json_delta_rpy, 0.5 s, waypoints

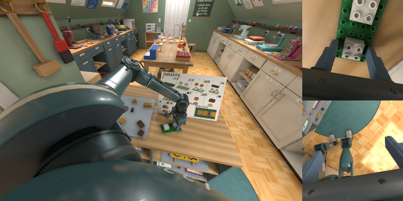R 379 -263 316, 0 0 -100, 0 -100 0, 110. L 454 261 26, 0 0 -100, 50 87 0, 50. Base. Head 50 41. Camera 83 65 577, 48 58 -66, 77 -64 0

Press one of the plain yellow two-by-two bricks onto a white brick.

{"right": {"position": {"x": 0.0, "y": 0.0, "z": -0.1}}, "left": {"position": {"x": -11.0, "y": 51.8, "z": 41.9}, "rotation": {"roll": 0.0, "pitch": -0.1, "yaw": 2.4}}, "base": {"forward": 0.1, "left": 0.0, "turn_left": 0.0}, "head": {"pan": -0.2, "tilt": 0.0}}
